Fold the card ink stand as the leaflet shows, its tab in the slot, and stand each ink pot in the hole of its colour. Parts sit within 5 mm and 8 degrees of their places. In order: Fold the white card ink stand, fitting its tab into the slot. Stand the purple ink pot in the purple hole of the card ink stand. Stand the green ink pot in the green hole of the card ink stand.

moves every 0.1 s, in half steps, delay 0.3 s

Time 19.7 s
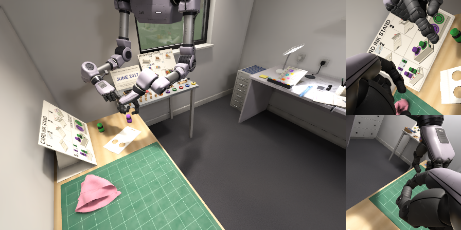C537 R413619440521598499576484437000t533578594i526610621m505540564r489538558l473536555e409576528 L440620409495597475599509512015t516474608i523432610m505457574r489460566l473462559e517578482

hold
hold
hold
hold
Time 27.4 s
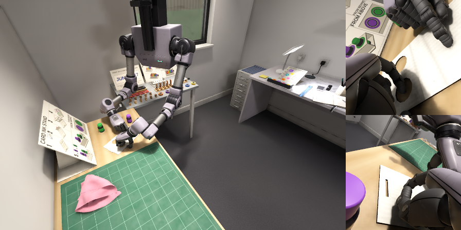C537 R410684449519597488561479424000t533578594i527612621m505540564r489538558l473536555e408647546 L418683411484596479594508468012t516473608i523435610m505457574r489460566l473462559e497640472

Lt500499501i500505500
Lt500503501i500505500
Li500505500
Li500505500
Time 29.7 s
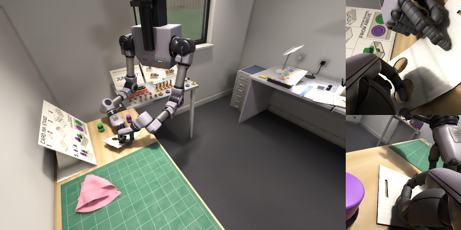C537 R410684449520597488561478424000t533578594i527611621m505540564r489538558l473536555e408647546 L420675413473586457593512465004t515470609i521446611m505455565r488458559l472461553e502645487

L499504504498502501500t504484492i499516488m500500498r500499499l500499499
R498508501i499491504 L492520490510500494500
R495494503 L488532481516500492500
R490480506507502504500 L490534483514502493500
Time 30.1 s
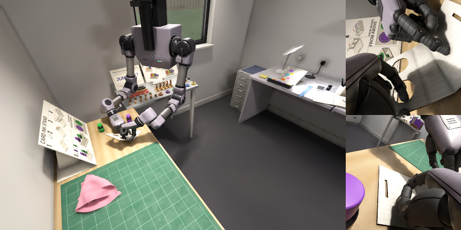C537 R410684449520597488561478424000t533578594i527611621m505540564r489538558l473536555e408647546 L421671416467577446592514464004t514470609i521446611m505455564r488458557l472461552e504647493

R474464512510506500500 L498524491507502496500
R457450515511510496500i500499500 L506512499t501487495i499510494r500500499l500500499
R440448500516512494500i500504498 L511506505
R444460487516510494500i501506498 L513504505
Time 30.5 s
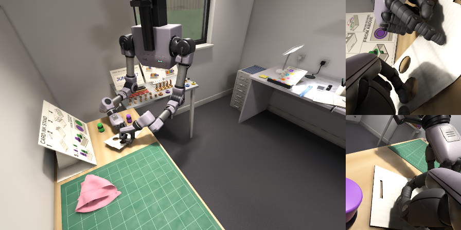C537 R409681450519598490561481423000t533578594i526603624m505540564r489538558l473536555e405647546 L419678413470584454593513464000t516463606i521453606m505455563r488457557l472460551e502645486

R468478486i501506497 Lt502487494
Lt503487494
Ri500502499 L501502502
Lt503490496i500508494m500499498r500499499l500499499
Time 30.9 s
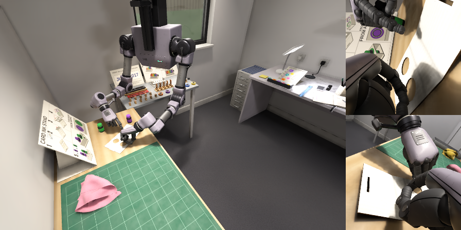C537 R398672450522597498554486417000t533578594i526607623m505540564r489538558l473536555e394644542 L421679413471584454593513464000t515461607i521453608m505455563r488457556l472460551e504646487

Lt502496498i500503497m500499497r500499498l500499498
L500500500502500499500t501499499i500501499m500500498
L498500500507500496500t501504500i501494500m500501503r500502502l500502502
L497500497512498493500t500511502i501485502m500502510r500502505l500502506
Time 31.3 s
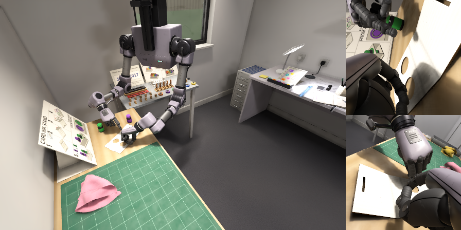C537 R398672450522597498554486417000t533578594i526610621m505540564r489538558l473536555e394644542 L422679413471584454593513464000t514460607i521453608m505455562r488457555l472459550e504646487

L493500496519498490500t500514502i502481502m500501508r500502508l501503509
L493500496523498489500t500511501m500500506r500501506l500501505
L493500496526498488500m500500506r500501506l500501505
L493500496524496487500r500501505
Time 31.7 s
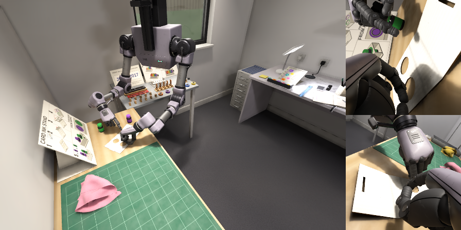C537 R398672450522597498554486417000t533578594i526610621m505540564r489538558l473536555e394644542 L421679413474587459593512466002t515467608i522442609m505457567r488458558l473461553e502645483

L495500497519498490500m500500503
L496502499514498493500
L498508500t500499500i500501499
L498512500
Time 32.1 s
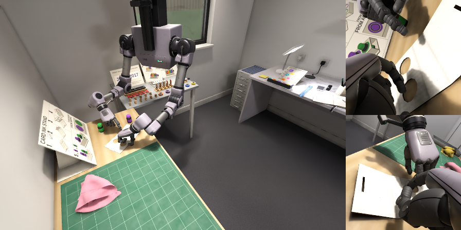C537 R398672450522597498554486417000t533578594i526610621m505540564r489538558l473536555e394644542 L420679413483595474595509470016t515475608i523432610m505457574r489460565l473462559e498642476

L500516500
L500514500
hold
hold
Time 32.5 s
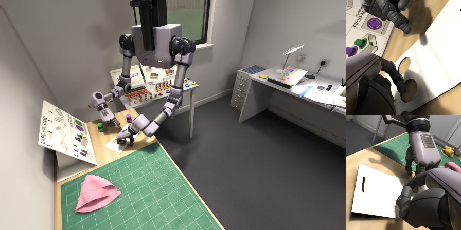C537 R398672450522597498554486417000t533578594i526610621m505540564r489538558l473536555e394644542 L420682413485596478595508470014t515474608i523433609m505457574r489460566l473462559e498642475

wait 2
L500502500
Lt500499500i500502500
Lt500496500i499505500
hold
Li499505500
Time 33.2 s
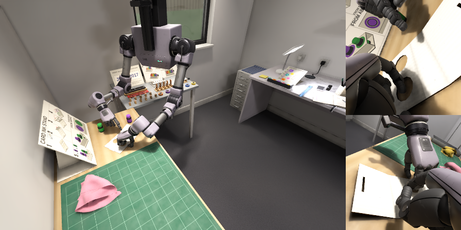C537 R398672450522597498554486417000t533578594i526610621m505540564r489538558l473536555e394644542 L420683413485596478595508470013t515474608i523434609m505457574r489460566l473462559e498642475

Lt500498500i499505500
Lt500498500
Lt500498500i499505500
Lt500497500i499505500
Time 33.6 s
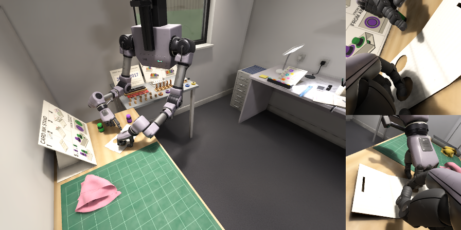C537 R398672450522597498554486417000t533578594i526610621m505540564r489538558l473536555e394644542 L420683413485596478595508470007t515470608i522440609m505457574r489460566l473462559e498642475

Lt500496500i499505500
Lt501500500i500501500
L500502500t501494497i499506496m500500498r500500498l500500499
Lt502488494i499511492m500500497r500500497l500500497
Lt502485492i499514490m500500497
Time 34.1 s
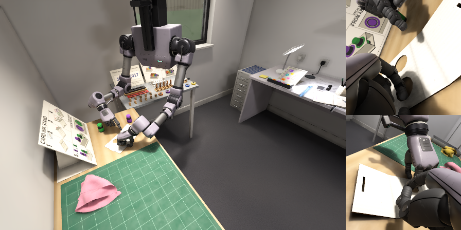C537 R398672450522597498554486417000t533578594i526610621m505540564r489538558l473536555e394644542 L420683413485596478595508470003t515468609i522444610m505456574r489460566l473462559e498642475

L502502500m500500497r500500497
Lt503483492i499515490m500500497r500500497l500500498
L500502500m500500497l500500498
Lm500500497r500500497l500500498
L500504500m500500497l500500498
